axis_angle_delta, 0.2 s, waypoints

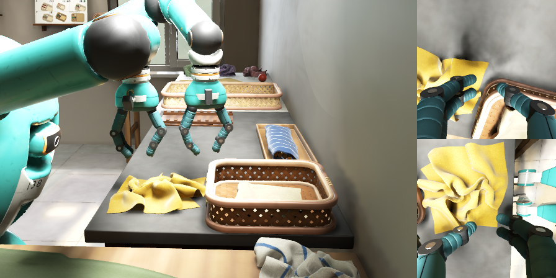R 364 -18 88, 1 -1 -100, -100 1 -1, 29, tips 0 -24 145, 12 23 147, -12 23 147. L 505 17 87, 0 0 -100, 97 22 0, 30, tips 0 24 146, 12 -23 147, -12 -23 147. Base. Camera 554 -991 391, -4 96 -27, 100 4 0

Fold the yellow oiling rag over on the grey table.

right position: -1.0 2.2 -1.0; rotation: 0.98 0.18 0.00 0.3; gripper: 3.0; thumb: 0.0 0.0 0.0; index: 0.0 -0.1 0.0; middle: 0.0 -0.1 0.0
left position: -0.9 0.2 -0.9; rotation: -0.05 0.21 0.98 1.3; gripper: 2.9; thumb: 0.0 0.0 0.0; index: 0.0 0.0 0.0; middle: 0.0 0.1 0.0
base: 0.0 0.0 0.0
